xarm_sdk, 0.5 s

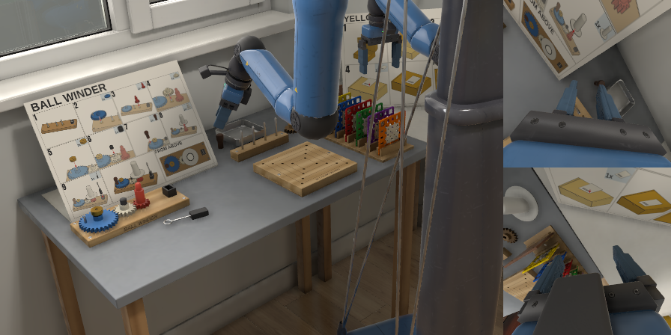R 550 -177 164, 0 0 -100, 0 -100 0, 94. L 507 321 117, 36 31 -88, 88 -42 22, 37. Base. Camera -1037 717 776, 85 -26 -45, -33 -94 -7
right.set_servo_cartesian([549.6, -177.3, 164.2, 180.0, 0.0, 0.0])
right.set_gripper_position(850)
left.set_servo_cartesian([506.5, 321.0, 116.9, 166.1, -25.3, 70.8])
left.set_gripper_position(334)
base.move(0.0, 0.0, 0.0)

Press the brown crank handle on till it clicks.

right.set_servo_cartesian([549.7, -177.3, 164.3, 180.0, 0.0, 0.0])
left.set_servo_cartesian([571.5, 312.5, 80.1, 179.2, -29.5, 41.2])
base.move(0.0, 0.1, 0.0)
